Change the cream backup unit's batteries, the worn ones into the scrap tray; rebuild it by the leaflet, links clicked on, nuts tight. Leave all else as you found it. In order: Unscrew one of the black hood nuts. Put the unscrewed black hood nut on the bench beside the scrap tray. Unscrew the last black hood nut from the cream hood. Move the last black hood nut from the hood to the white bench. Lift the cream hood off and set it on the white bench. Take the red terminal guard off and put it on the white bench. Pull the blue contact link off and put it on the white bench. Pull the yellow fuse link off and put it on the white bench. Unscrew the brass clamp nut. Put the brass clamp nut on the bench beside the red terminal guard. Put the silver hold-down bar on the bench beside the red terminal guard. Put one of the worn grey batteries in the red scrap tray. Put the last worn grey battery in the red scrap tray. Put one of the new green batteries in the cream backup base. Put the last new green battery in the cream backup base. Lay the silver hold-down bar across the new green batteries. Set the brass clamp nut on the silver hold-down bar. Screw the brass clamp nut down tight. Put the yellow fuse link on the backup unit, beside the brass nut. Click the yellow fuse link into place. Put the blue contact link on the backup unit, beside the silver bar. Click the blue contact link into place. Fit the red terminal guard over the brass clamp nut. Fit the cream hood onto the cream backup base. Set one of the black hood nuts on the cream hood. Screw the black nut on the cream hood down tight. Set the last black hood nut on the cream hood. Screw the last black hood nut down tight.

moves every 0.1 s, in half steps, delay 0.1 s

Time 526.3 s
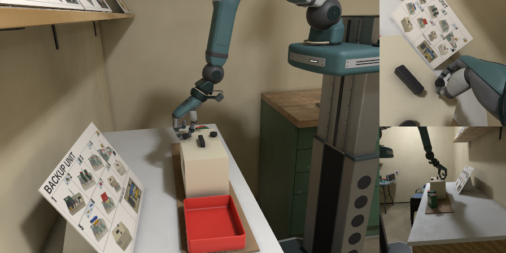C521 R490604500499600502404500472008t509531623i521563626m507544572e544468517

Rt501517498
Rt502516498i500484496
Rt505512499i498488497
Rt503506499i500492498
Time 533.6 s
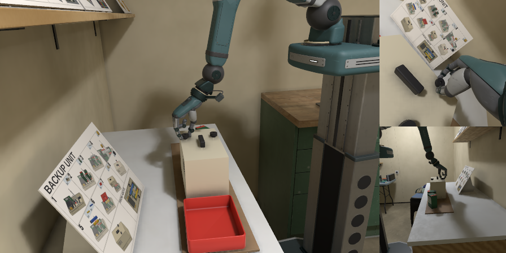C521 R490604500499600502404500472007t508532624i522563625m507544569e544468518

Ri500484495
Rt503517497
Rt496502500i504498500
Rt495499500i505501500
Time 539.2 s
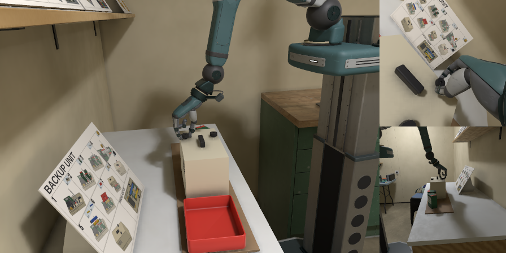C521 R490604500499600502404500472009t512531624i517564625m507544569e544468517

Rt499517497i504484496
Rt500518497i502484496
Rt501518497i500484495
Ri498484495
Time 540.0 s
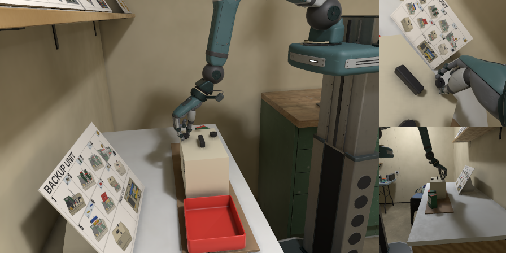C521 R490604500499600502404500472003t499534625i530560626m507544569e544468518

Rt508493500i492507500
Rt514493500i488507500
Rt513494500i488505500
Rt509501499i493498499
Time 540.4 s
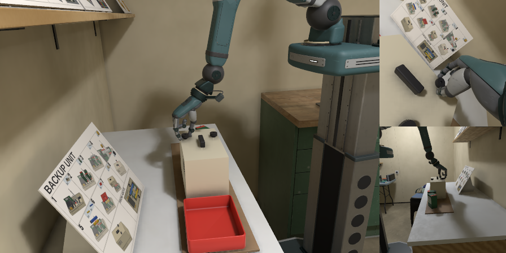C521 R490604500500600502404500472013t509528625i521568626m507544569e544468518

Rt504510498i498490498
Rt502516497i501484497
Rt498515496i501485496
Ri502485496
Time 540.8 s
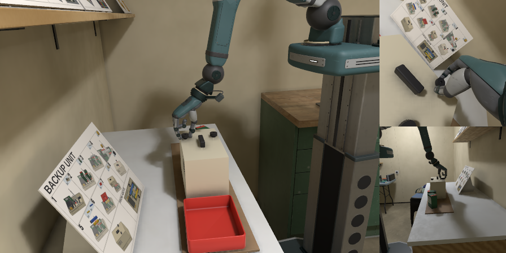C521 R490604500499600502404500472010t514530625i516564626m507544569e544468518

Rt498515496i503485495
Ri504485495
Rt498516496i504485495
Rt498517496i503485495
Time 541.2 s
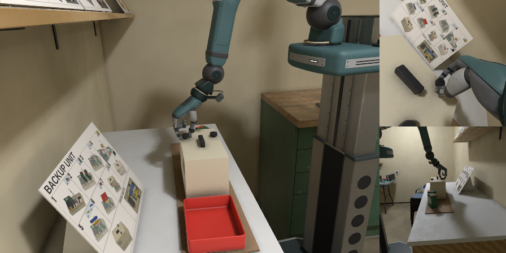C521 R490604500499600502404500472009t511530624i518564625m507544569e544468517

Rt499518497i503484496
Rt500518497
Rt502518497i500484495
Rt496504499i502497499
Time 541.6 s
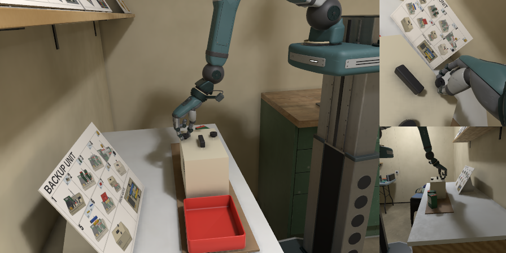C521 R490604500499600502404500472004t504534625i526561626m507544569e544468518

Rt495501500i503499500
Rt495499500i504501500
Rt499497500i501503500
Rt506494500i496506500
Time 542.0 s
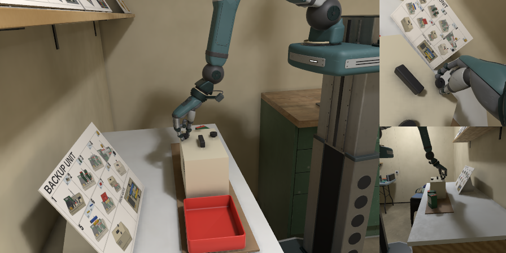C521 R490604500500600502404500472003t498534625i530561626m507544569e544468518

Rt512492500i489507500
Rt514493500i487505500
Rt510498499i490501499
Rt506507498i496493498
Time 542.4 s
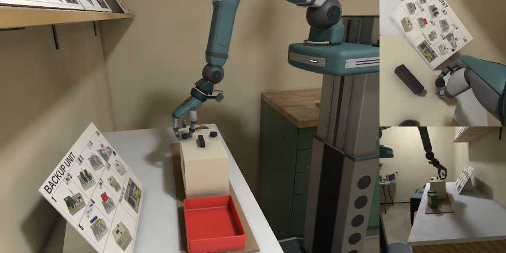C521 R490604500500600502404500472014t511527625i518568626m507544569e544468518

Rt503514497i500486497
Rt502516497i502485497
Rt498514497i502485497
Rt498514496i503486496
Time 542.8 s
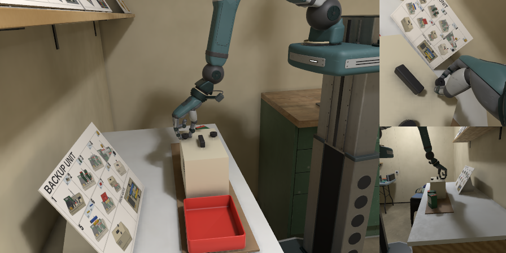C521 R490604500499600502404500472009t514530624i516564625m507544569e544468518

Rt498515496i503485495
Rt498516496i504485495
Rt498517496
Rt499518497i503484496
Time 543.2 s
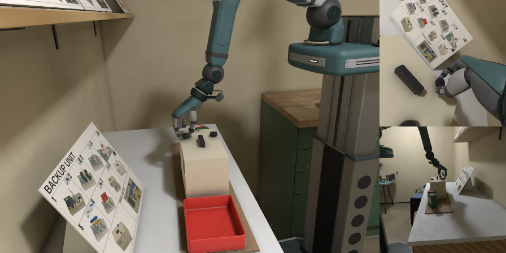C521 R490604500499600502404500472008t510531625i520563626m507544569e544468518

Rt500518497i502484495
Ri501483495
Rt503517497
Rt496502500i503498500
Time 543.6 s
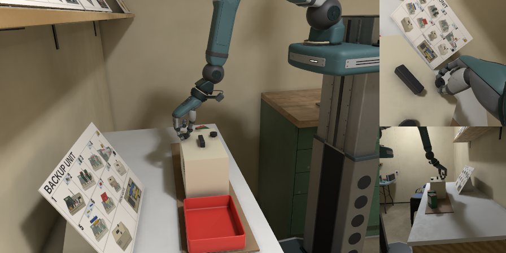C521 R490604500499600502404500472003t503535625i527560626m507544569e544468518

Rt495499500i504501500
Rt497498500i502502500
Rt502495500i497505500
Rt509493500i491507500
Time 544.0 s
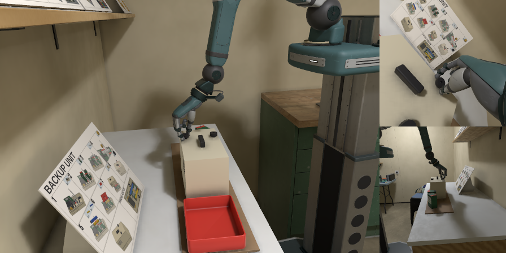C521 R490604500500600502404500472004t499534625i530561626m507544569e544468518

Rt514493500i487507500
Rt512496499i489503499
Rt508503499i494497499
Rt504511498i499489498
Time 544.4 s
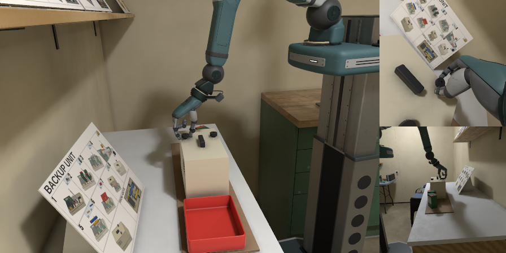C521 R490604500500600502404500472013t513527625i517567625m507544569e544468518

Rt502515497i501485497
Rt499515496i502485496
Rt498514496
Rt498515496i503485496
